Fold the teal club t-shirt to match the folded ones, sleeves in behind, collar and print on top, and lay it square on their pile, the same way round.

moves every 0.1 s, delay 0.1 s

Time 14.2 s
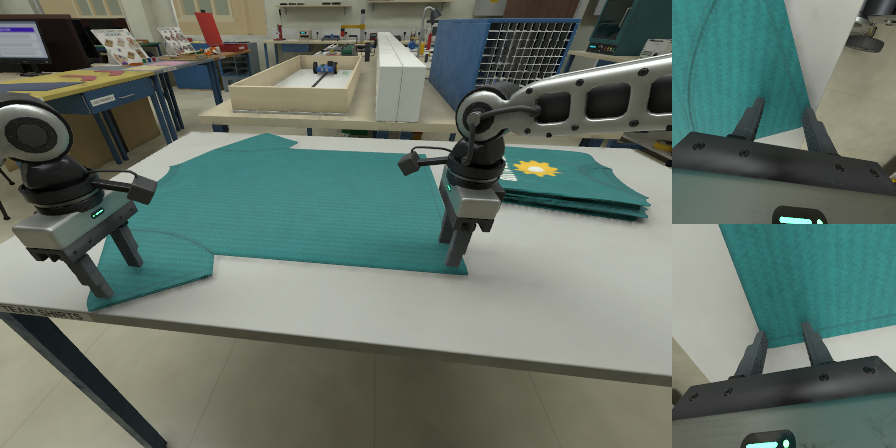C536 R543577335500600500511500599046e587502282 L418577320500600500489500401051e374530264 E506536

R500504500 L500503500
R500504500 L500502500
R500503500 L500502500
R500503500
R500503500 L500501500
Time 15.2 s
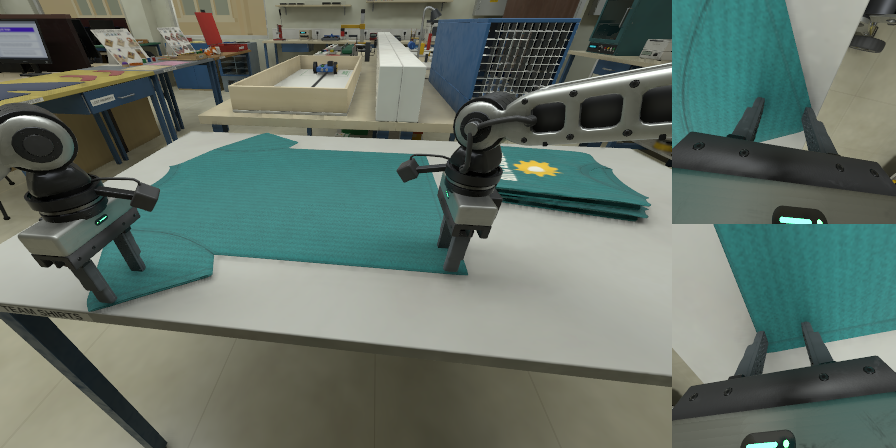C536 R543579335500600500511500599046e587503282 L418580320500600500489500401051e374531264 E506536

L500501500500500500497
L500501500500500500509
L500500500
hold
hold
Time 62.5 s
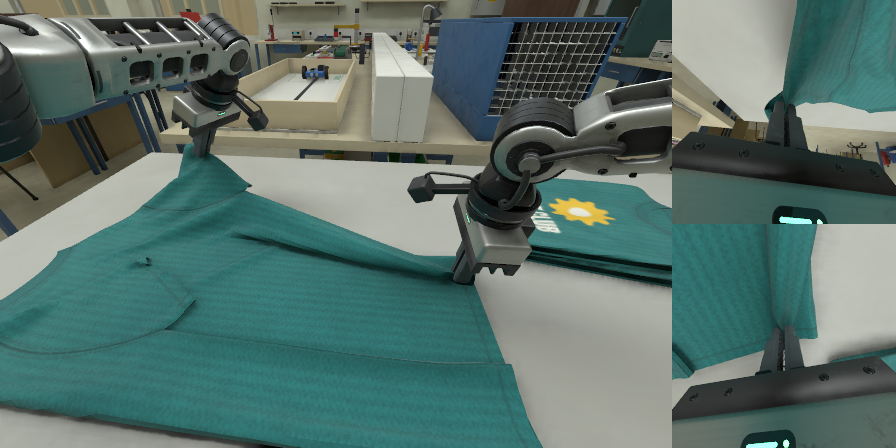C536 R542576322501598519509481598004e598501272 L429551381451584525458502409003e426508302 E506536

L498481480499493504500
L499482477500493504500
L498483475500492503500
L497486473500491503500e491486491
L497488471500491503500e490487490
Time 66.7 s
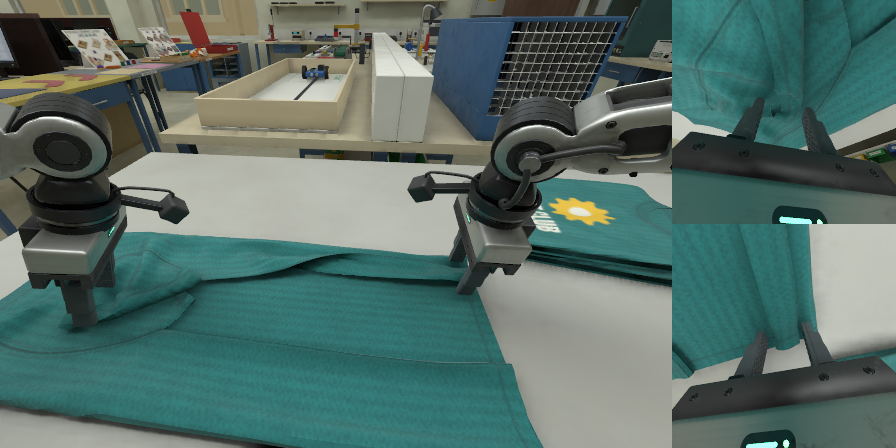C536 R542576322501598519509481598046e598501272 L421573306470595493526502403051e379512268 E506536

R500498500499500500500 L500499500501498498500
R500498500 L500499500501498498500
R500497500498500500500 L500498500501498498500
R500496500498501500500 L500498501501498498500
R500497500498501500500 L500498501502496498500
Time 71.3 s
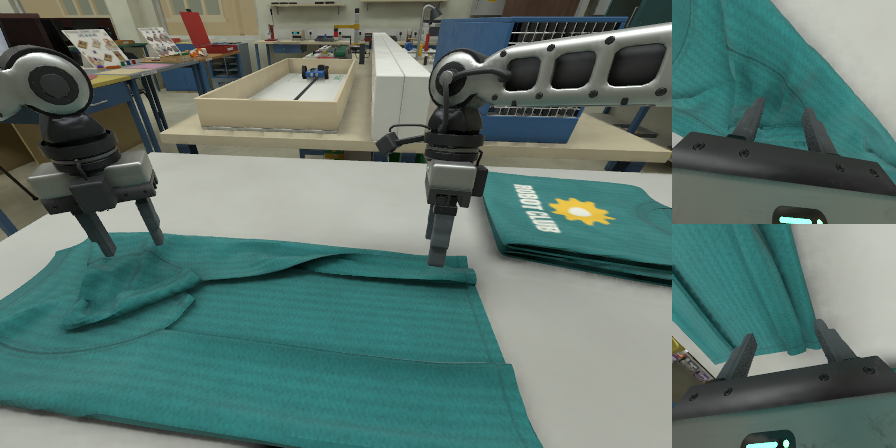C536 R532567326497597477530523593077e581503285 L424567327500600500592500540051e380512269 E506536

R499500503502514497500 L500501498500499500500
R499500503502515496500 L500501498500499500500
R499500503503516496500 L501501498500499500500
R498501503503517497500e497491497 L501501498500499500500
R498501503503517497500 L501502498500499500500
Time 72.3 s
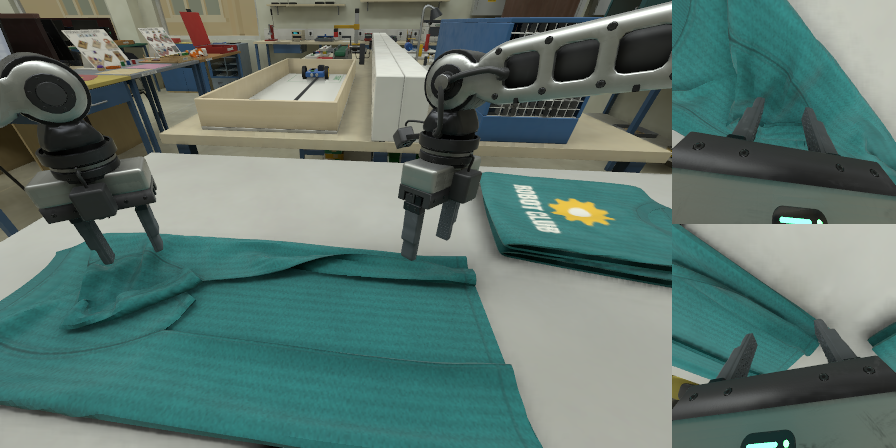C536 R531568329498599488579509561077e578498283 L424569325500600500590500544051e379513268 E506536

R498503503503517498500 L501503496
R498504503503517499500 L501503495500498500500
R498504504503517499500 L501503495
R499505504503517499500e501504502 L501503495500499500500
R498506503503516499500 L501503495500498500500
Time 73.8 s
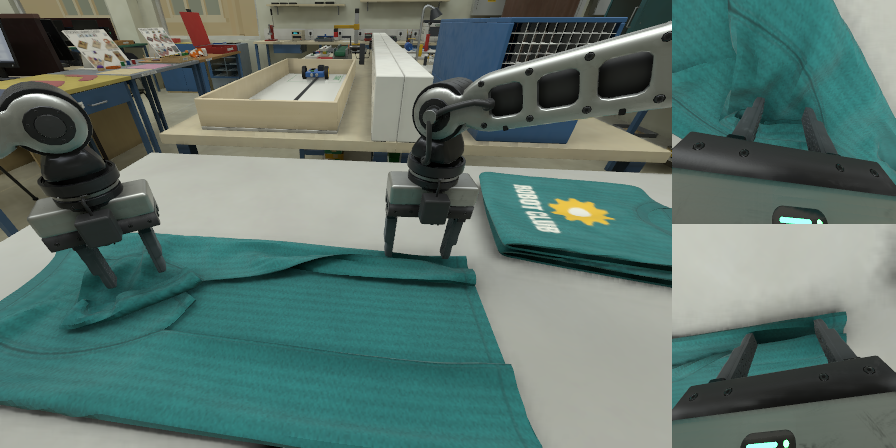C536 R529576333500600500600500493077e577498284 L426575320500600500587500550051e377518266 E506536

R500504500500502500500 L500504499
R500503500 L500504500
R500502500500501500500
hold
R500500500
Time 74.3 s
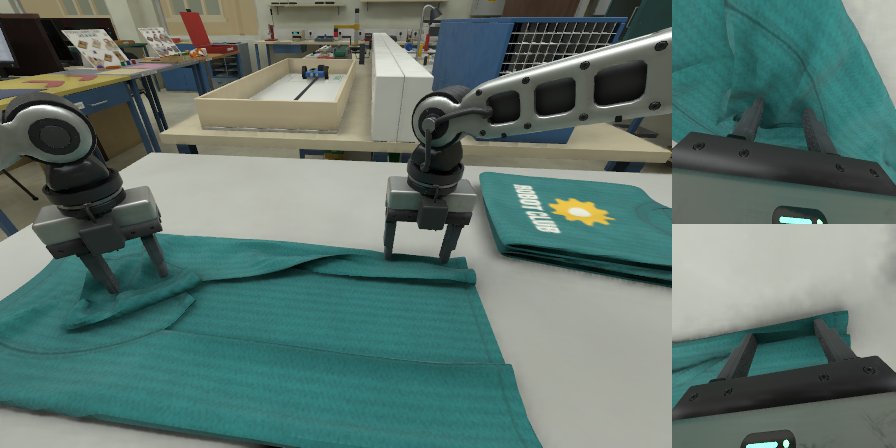C536 R529577333500600500600500491077e577499284 L426577319500600500587500550051e377518266 E506536

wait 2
R500500498 L502500497
R500500495 L503500495
R500500494 L504499493
R499500493 L504499492
R499501492 L505500491
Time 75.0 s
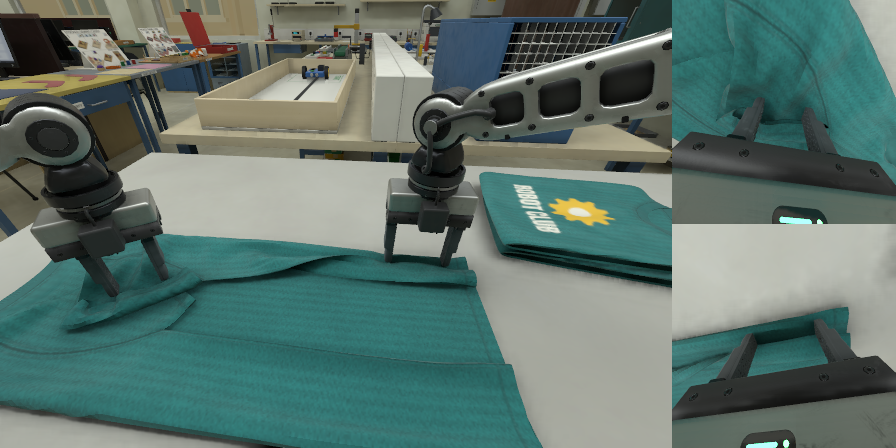C536 R529577331500600500600500490077e577498284 L427576318500600500587500550051e377518266 E506536

R499501491 L506500491
R500500490 L506500490
R500500489 L506500489
R499500488 L506500488
R499500487 L507500488
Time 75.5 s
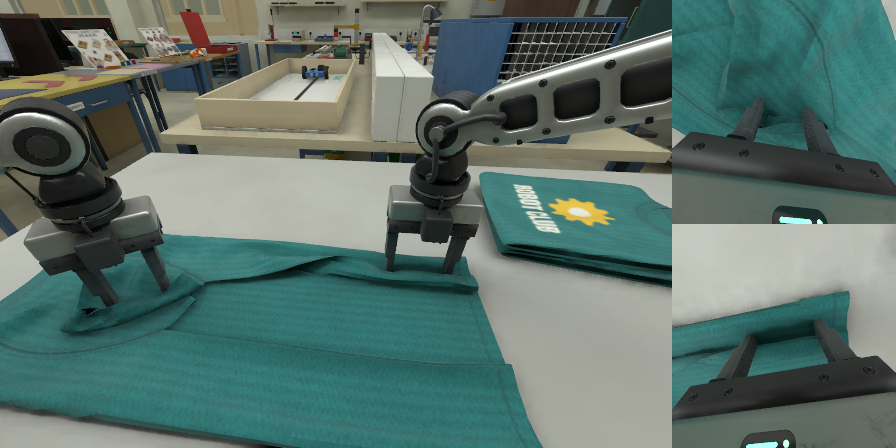C536 R528578326500600500600500490077e579496282 L430576312500600500587500550051e376519264 E506536

R499500486 L507500488
R499500486 L507500488
R499500485 L507500487
R499500485 L507500487
R499500486 L507499488
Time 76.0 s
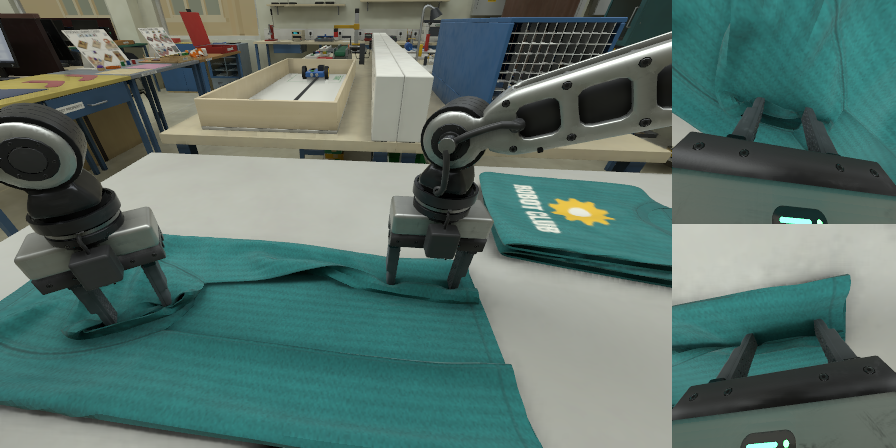C536 R528578318500600500600500490077e582493279 L434576305500600500587500550051e375520263 E506536

R499499486 L507499488
R499497486 L507498488498500500500
R499495487 L507495488497500500500
R500492489 L507492489497500500500e503491502
R500488492 L505490491497500500500
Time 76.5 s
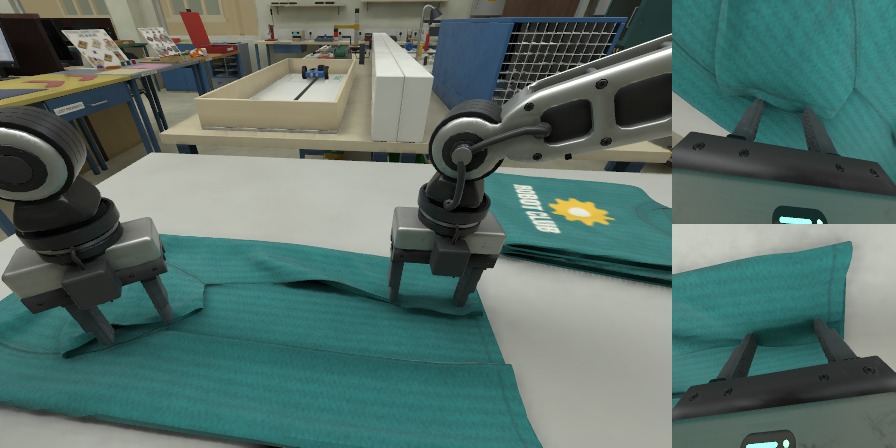C536 R527576311500600500600500490077e583491276 L438575299500600498587501550051e375519263 E506536

R499485495 L502488494497500500500
R498484497 L500486496497500500500
R498483499 L499484497497500500500
R498482500 L499483497497500501500
R498483500e498493493 L499484498498500501500
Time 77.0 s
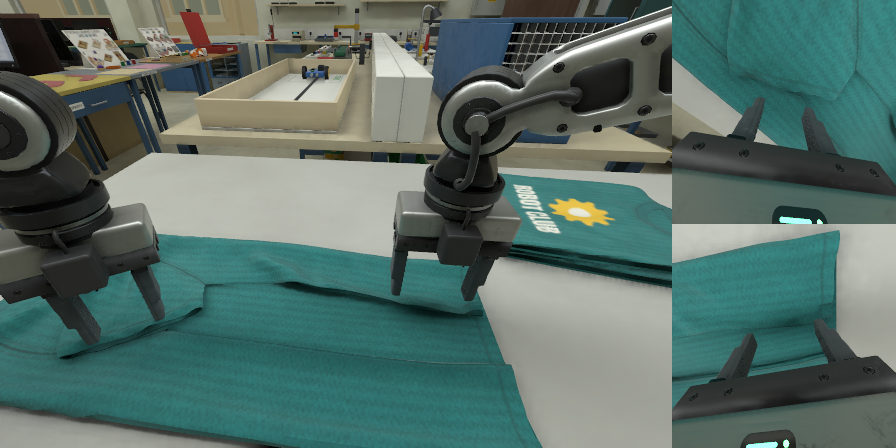C536 R527568308500600500600500490077e584487272 L439567295500600492587504550051e377515263 E506536

R498485500e498493494 L498485500498500500500
R499491500 L498491500
hold
R500500500
hold
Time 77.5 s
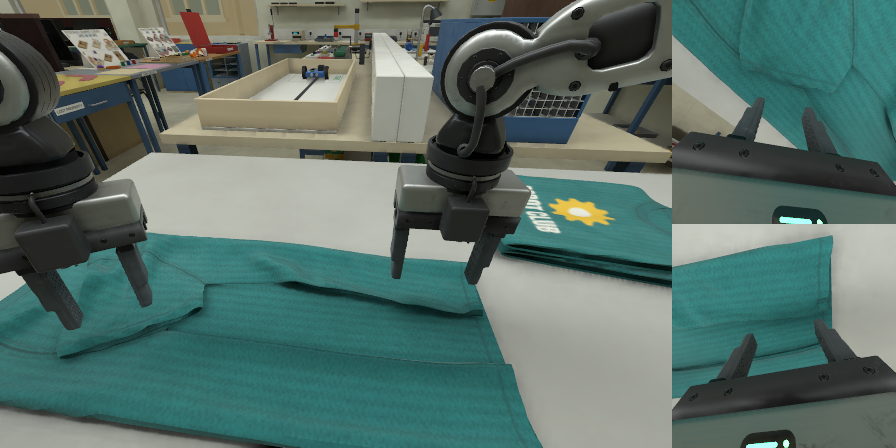C536 R526562308500600500600500490077e584485271 L438562295499600490587506549051e377514263 E506536

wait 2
E494499
E476499
E447499
E415499
E386499
E363498
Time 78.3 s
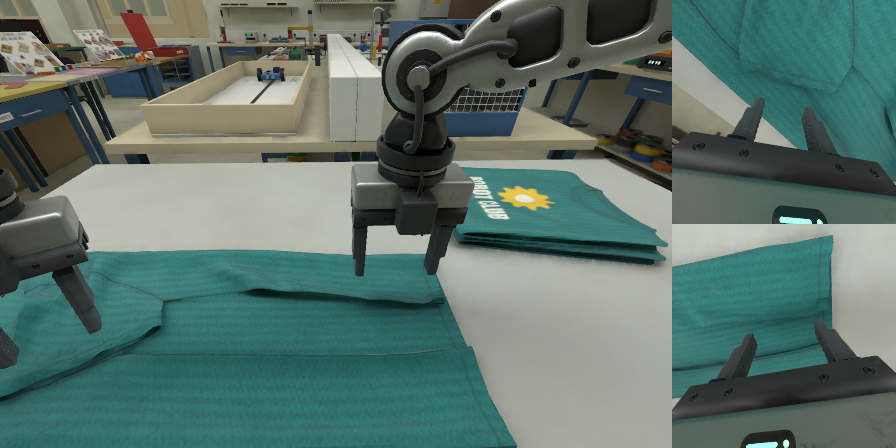C536 R511562312500600500600500509077e574485286 L426562283501600490576506564051e372514241 E495535

E348498
E341498
E344498
E356498
E377498
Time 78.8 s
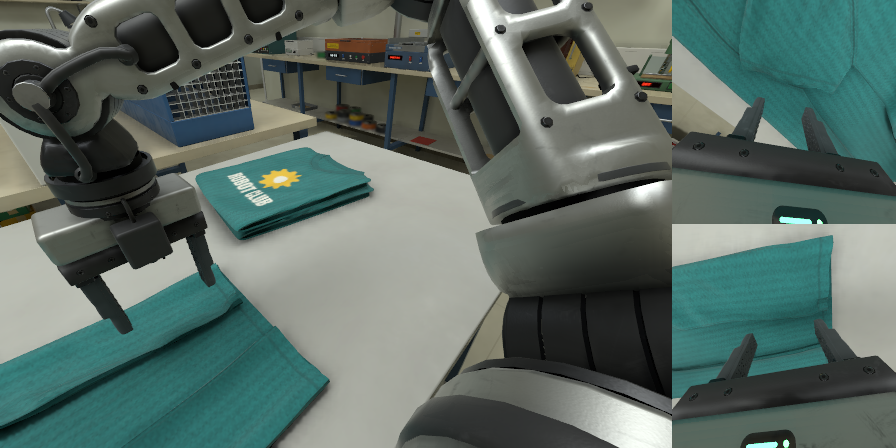C535 R445563296500600500563500577077e508486323 L407563215508600494507506600051e399514147 E449535

E405499
E439499
hold
hold
hold
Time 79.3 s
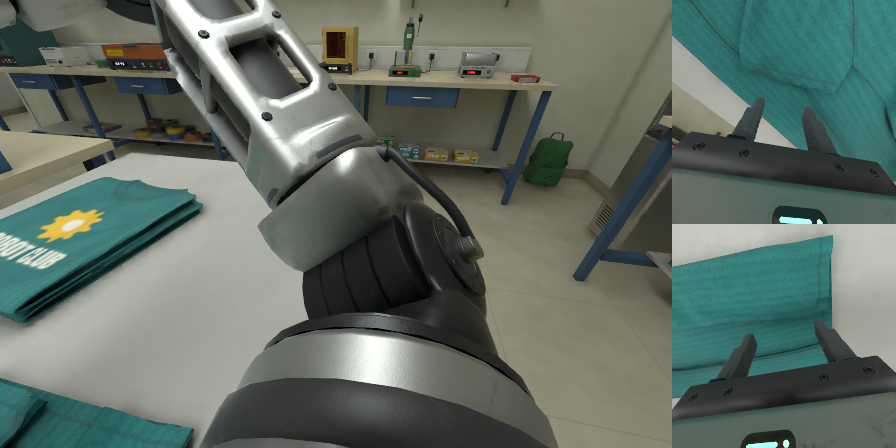C535 R418563262500600500519500598077e461486316 L423563174510600498459506591051e448514110 E421534

hold
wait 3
R500497500 L500497500
R500490500e500491500 L500490500e500489500
R500481500e500482500 L500482500e500480500
R500477500e500477500 L500477500e500477500
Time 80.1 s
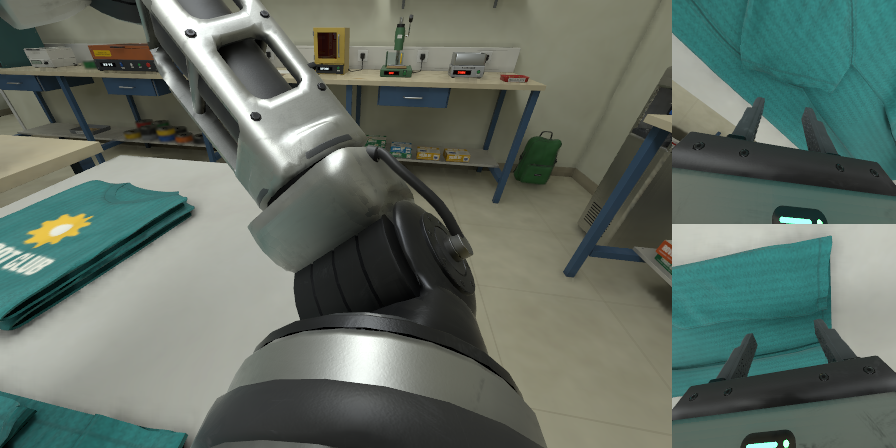C535 R418562261500600500518500598077e460486316 L423562172510600498458506591051e450514109 E420534

R500477500e501478500 L500476500e500478500
R500479500e500479500 L500479500e500479500
R500484500e499481500 L500485500e500481500
Re499490500
L500499500
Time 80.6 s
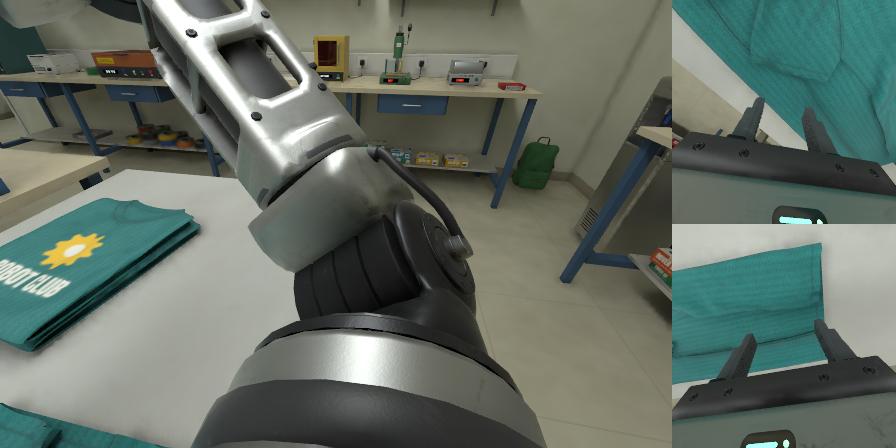C535 R418562261500600500518500598077e460486316 L423562172510600498458506591051e450514109 E420534

hold
hold
hold
B498500500
B490500500
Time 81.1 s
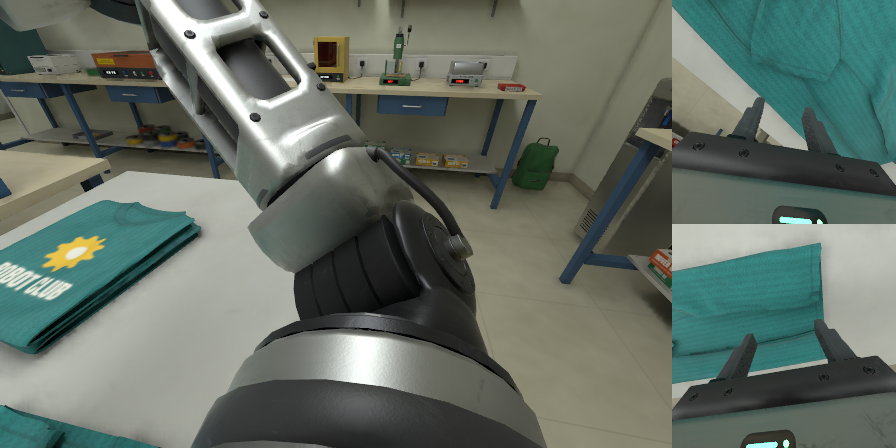C535 R418563261500600500518500598077e460486316 L423563172510600498458506591051e450514109 E420534

B475500500
B463500499
B460500499
B469500500
B485500500
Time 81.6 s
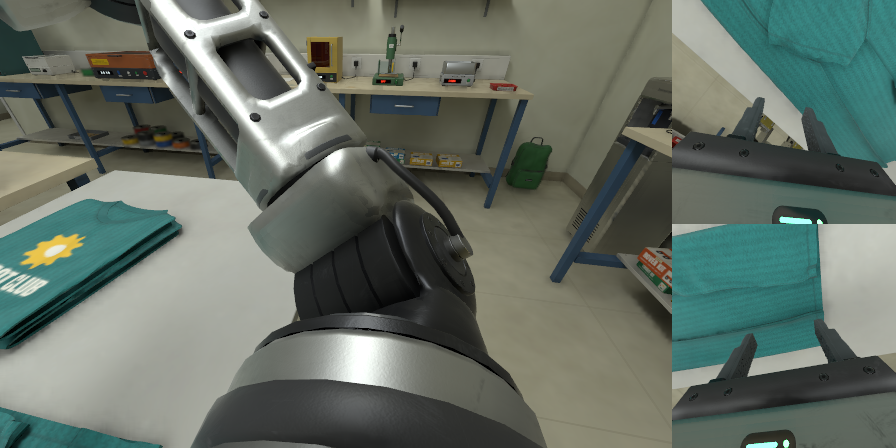C535 R417562261500600500518500598077e459486316 L423562172510600498458506591051e450514109 E420534

B497500503
B502500509
B502500516
B501500522
B500500529
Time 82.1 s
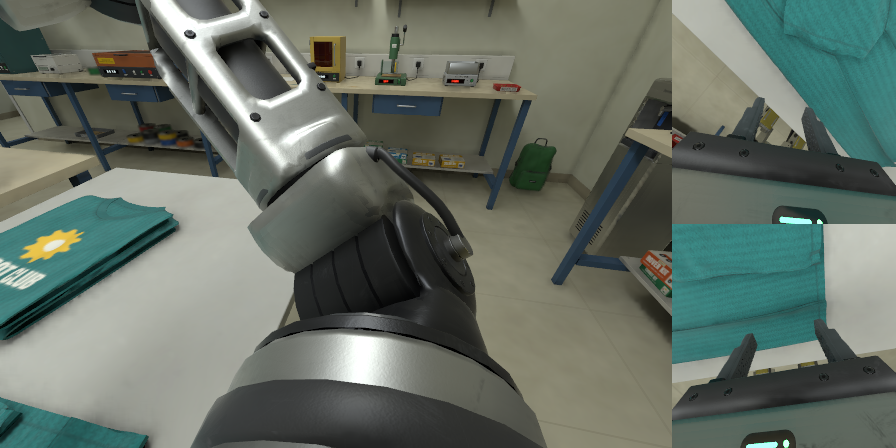C535 R418563261500600500518500598077e460486316 L423563172510600498458506591051e450514109 E420534

B500500536
R500500499 L501500499 B499500542
B499500548
B500500553
R500500500500499500500 B500500558
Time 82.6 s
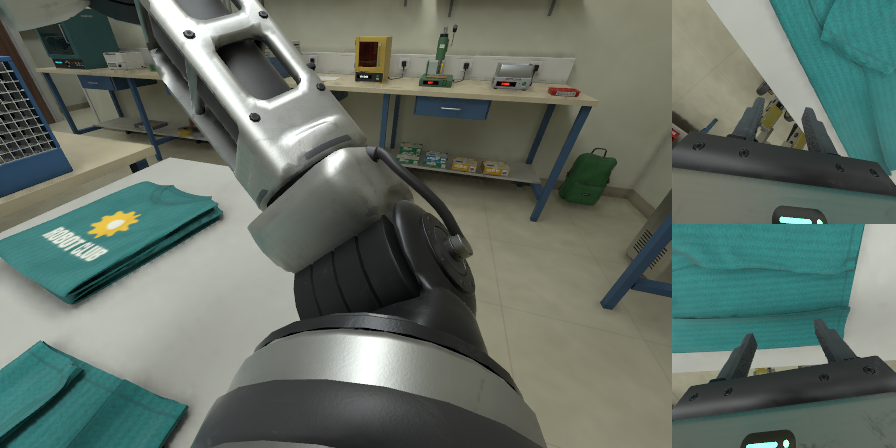C535 R418563261500600500518500598077e460486315 L424563172510600498458506591051e450514109 E420534

R499500500 B500500563
B500500568
B500500572
L500500500500499500500 B500500575
B500500578
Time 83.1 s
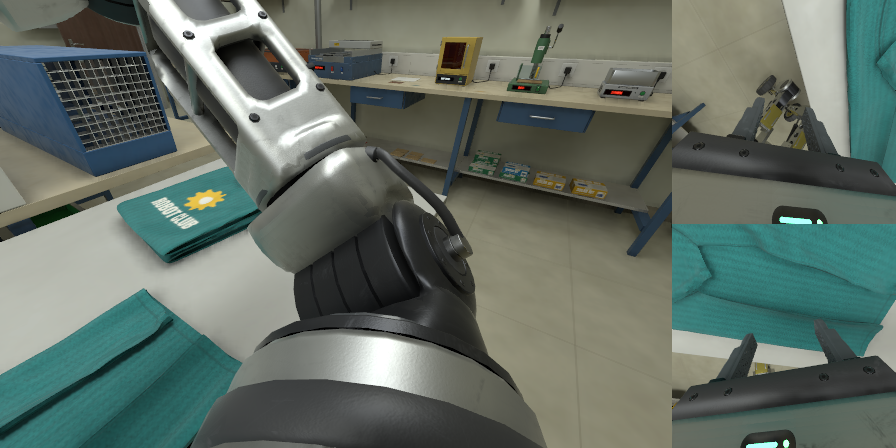C535 R417563261500600500517500599077e457486314 L424563172510600499458505591051e454514107 E420534

B500500580
B500500582
B500500583
B500500584
B500500584
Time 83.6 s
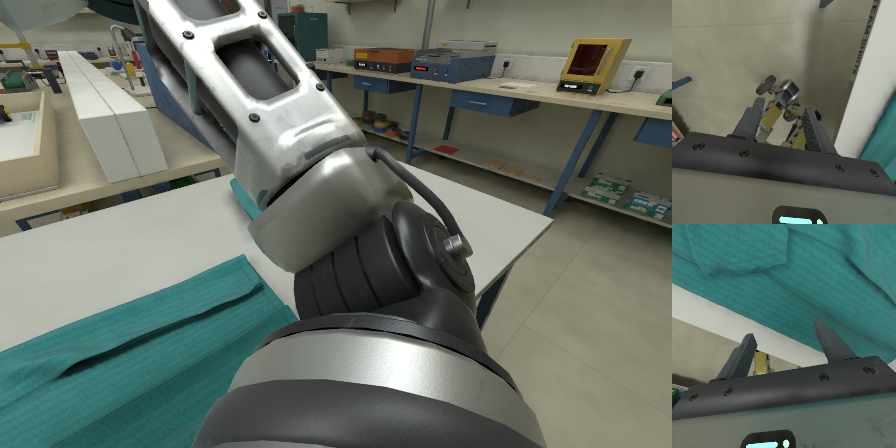C535 R417563261500600500517500599077e460486315 L424563172510600499457505590051e450514109 E420534

B500500584
B500500583
B500500581
B500500579
B500500576
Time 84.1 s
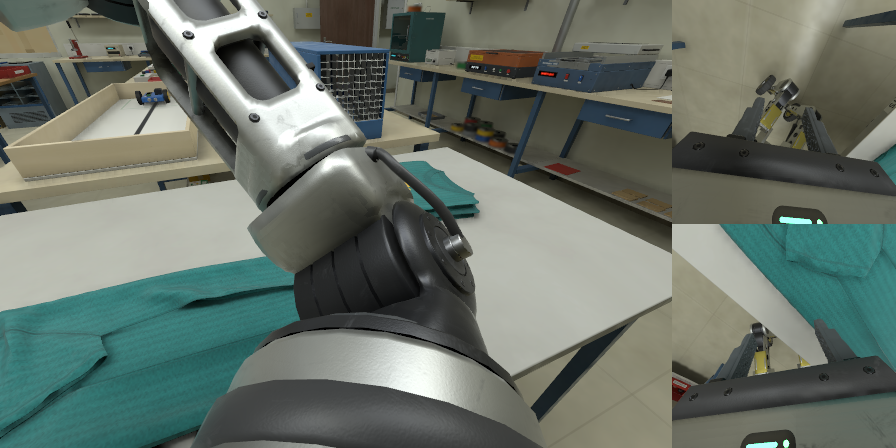C535 R417563261500600500517500599077e457486314 L424563172510600499457505590051e454514107 E420534

B500500573
B500500570
B500500566
B500500561
B500500555
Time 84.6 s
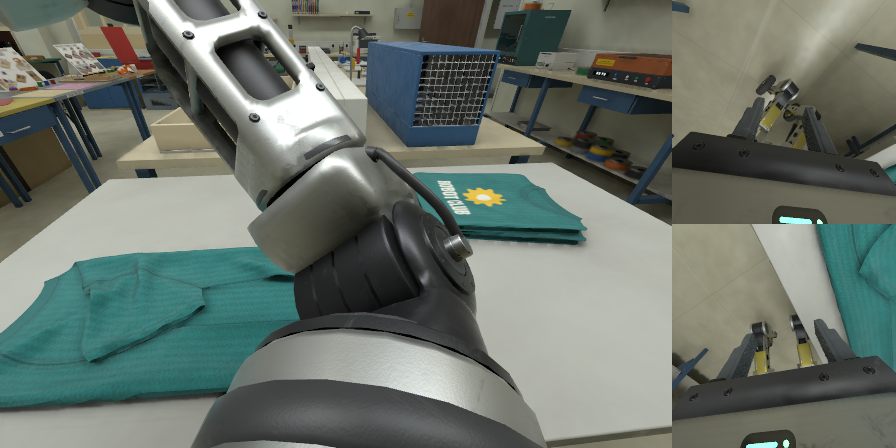C535 R417563261500600500517500599077e460486315 L424563172510600499457505590051e450514109 E420534

B500500550
B500500545
B500500539
B500500532
B500500526
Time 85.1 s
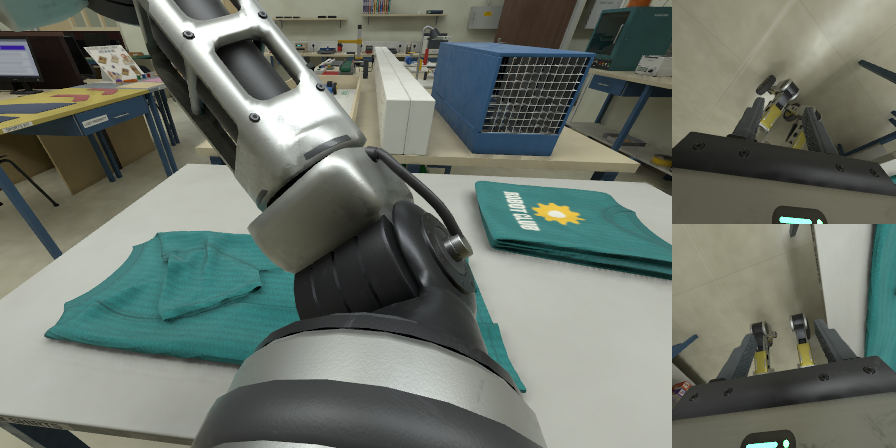C535 R417563261500600500517500599077e459486315 L424563172510600499457505590051e452514108 E420534

B500500519
R501500501 B500500512
R501500501500501500500 L499500501500501500500 B500500506
B496500502
B489500499
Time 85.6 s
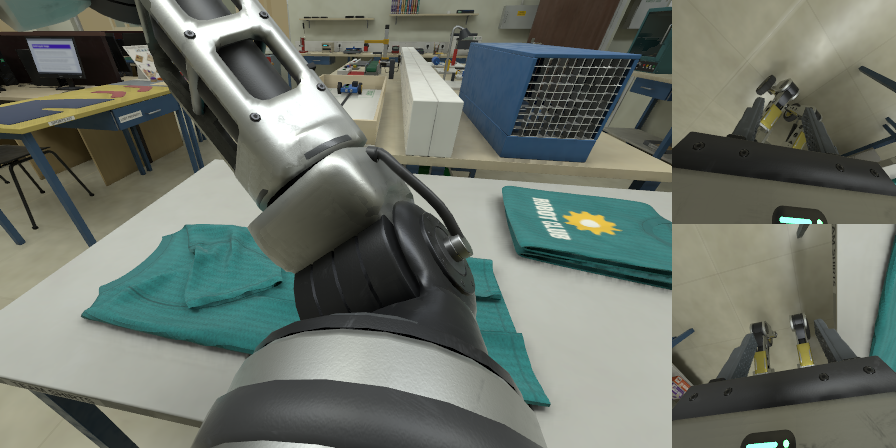C535 R418563261500600500518500598077e460486316 L423563172510600499458505591051e450514109 E420534

B479500499
B469500500
B460500500
B453500499
B446500499
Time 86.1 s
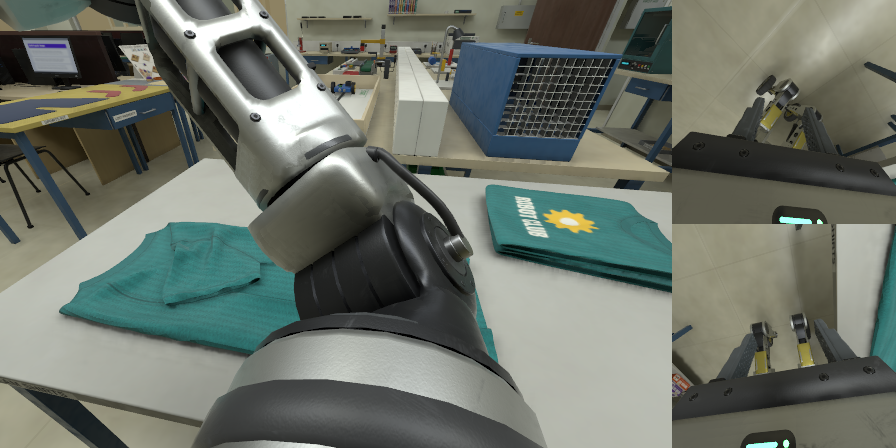C535 R418563261500600500518500598077e460486315 L423563173510600499458505591051e450514109 E421534

B440500499
B436500499
B434500499
B432500499
B431500499
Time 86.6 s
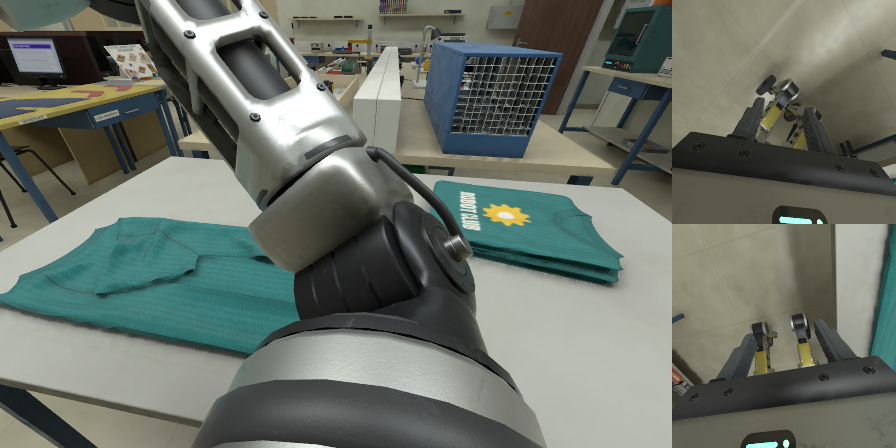C535 R418563261500600500518500598077e464486315 L423563172510600499458505591051e454514108 E420534

B432500499
B435500499
B439500499
B444500499
L500500500 B450500499
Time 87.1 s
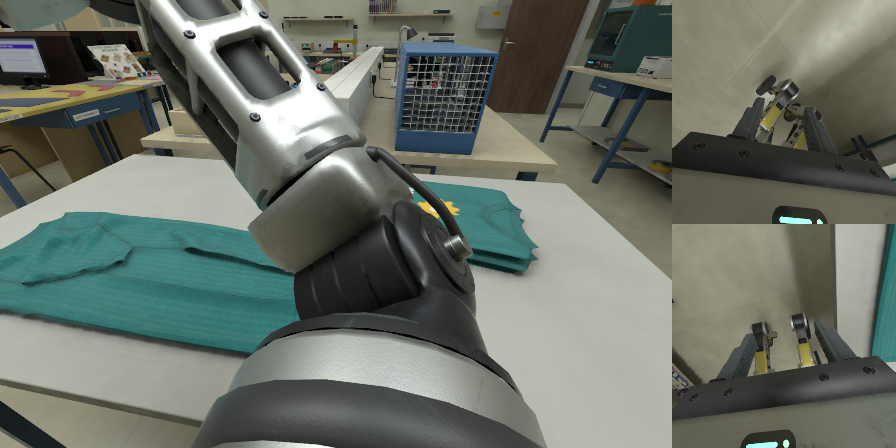C535 R418563261500600500518500598077e460486315 L423563172510600499458505591051e450514109 E420534

B457500499
B465500499
B475500500
B484500500
hold
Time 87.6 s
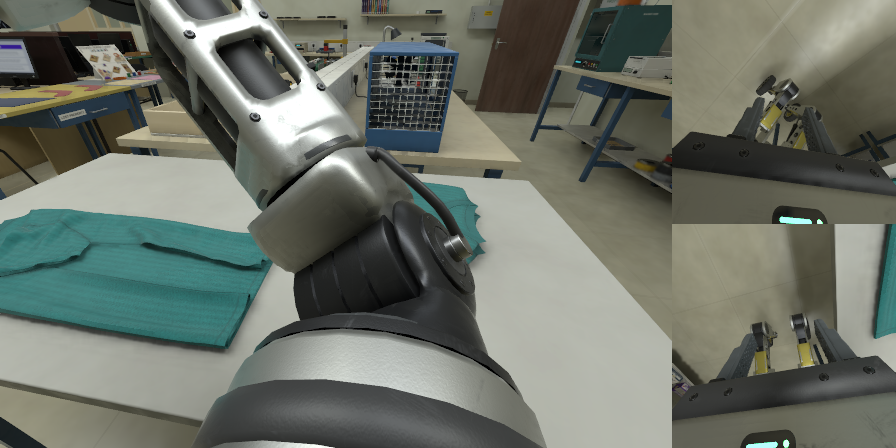C535 R417562261500600500518500598077e459486316 L423562172509600499458505591051e450514109 E420534

hold
hold
hold
hold
hold
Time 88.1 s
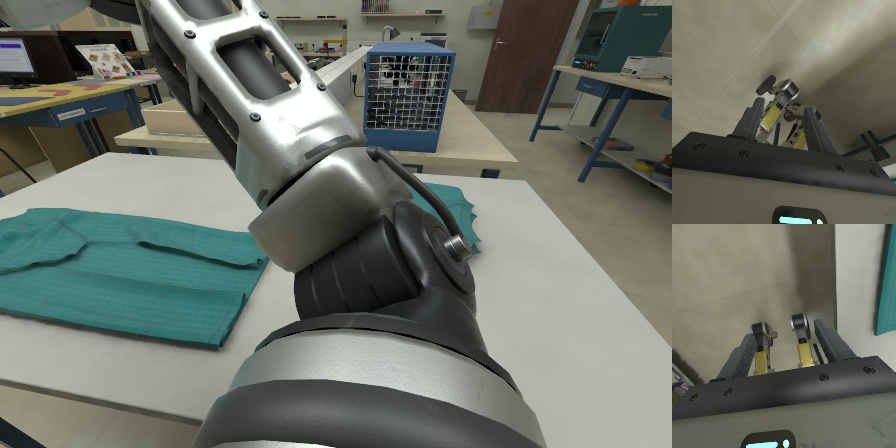C535 R418563261500600500518500598077e460486315 L423563172510600499458505591051e450514109 E420534

E501500
E516501
E544504
E577506
E602508
